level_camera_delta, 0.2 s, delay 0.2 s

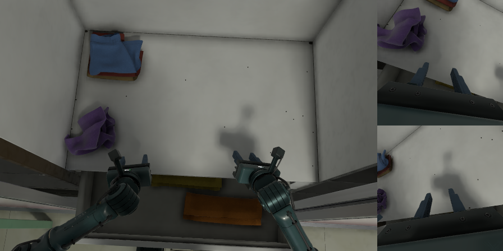R 172 1036 197, -19 77 61, 96 29 -6, 42. L -146 1047 188, -1 80 60, 99 -6 9, 55. Base. Camera 1916, 1 96 27, 100 -1 0

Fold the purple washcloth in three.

R500500500 L485501506497474487499 B500500500
